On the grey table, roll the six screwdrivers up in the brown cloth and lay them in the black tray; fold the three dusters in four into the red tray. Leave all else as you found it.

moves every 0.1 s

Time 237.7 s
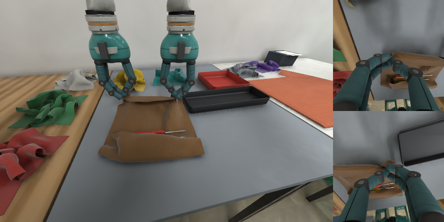C538 R511541329500600499600500501000t500493646i512504647m488504647e580476301 L472541328500600500600500504000t500507645i512496646m488496647e423463273 E488538

R500508505 L500508505
R500506503 L500505504
R500503502 L500503502
hold
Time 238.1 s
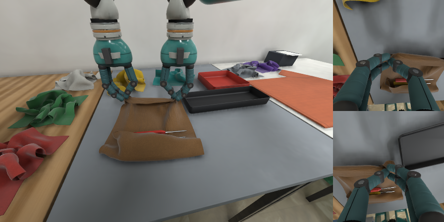C538 R511543331500600500600500501000t500493646i512504647m488504647e579478301 L472543330500600500600500504000t500507645i512496646m488496647e425465274 E488538

hold
hold
R501497498 L499497498
R501494496 L500494496
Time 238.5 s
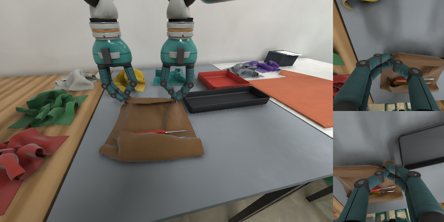C538 R511542330500600500600500500000t500493646i512504647m488504647e579477301 L472542329500600500600500504000t500507645i512496646m488496647e424465274 E488538

R500490493 L500490494
R500488491 L500488491
R501487491 L500487491
R501487491 L501487491
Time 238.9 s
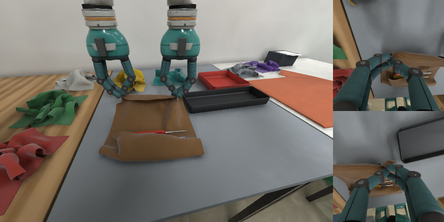C538 R511537326500600500600500501000t500493646i512504647m488504647e581475301 L472537326500600501600500504000t500507645i512496646m488496647e421461273 E488538

R500487491 L500487491
R500487491 L500487490
R500488490 L500488490
R500489489 L500489489
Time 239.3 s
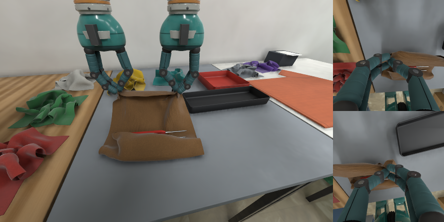C538 R511532323500600500600500501000t500493646i512504647m488504647e583472301 L472532322500600501600500504000t500507645i512496646m488496647e418458271 E488538

R501490489 L501490488
R501490488 L500490488
R500490487 L500491487
R500491486 L500491487
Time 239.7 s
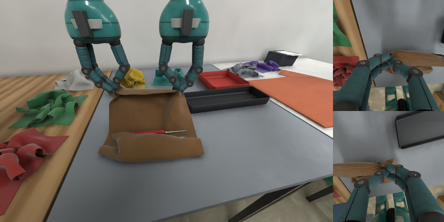C538 R511528317500600500600500500000t500493646i512504647m488504647e584470301 L472528316500600501600500504000t500507645i512496646m488496647e415454269 E488538

R501492487 L501492487
R501492487 L501492486
R501492486 L501492486
R500493486 L500493486
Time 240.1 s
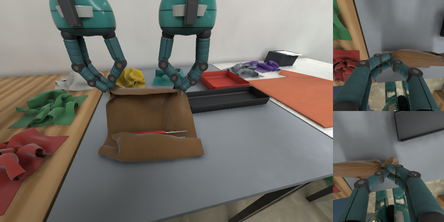C538 R512524310500600500600500501000t500493646i512504647m488504647e586469300 L472524310500600501600500504000t500507645i512496646m488496647e412452268 E488538

R500495488 L500494488499500500500
R500496491 L500496491e497493497
R500497494 L500497493
R500497495 L500498495
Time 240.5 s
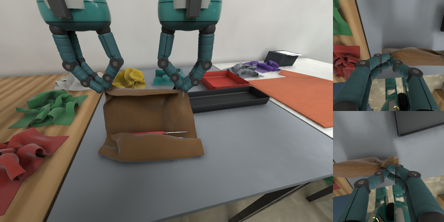C538 R512523307500600500600500500000t500493646i512504647m488504647e586468300 L472523306500600500600500503000t500507645i512496646m488496647e410449266 E488538

L500499498
hold
hold
L500500500
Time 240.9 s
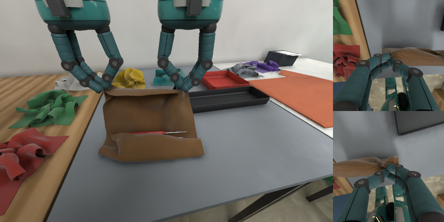C538 R512522306500600500600500500000t500493646i512504647m488504647e586468300 L472522306500600500600500504000t500507645i512496646m488496647e410449266 E488538

hold
R500499499 L500499499
R500498498 L500498497
R500497496 L500497496
R501496495 L500496495
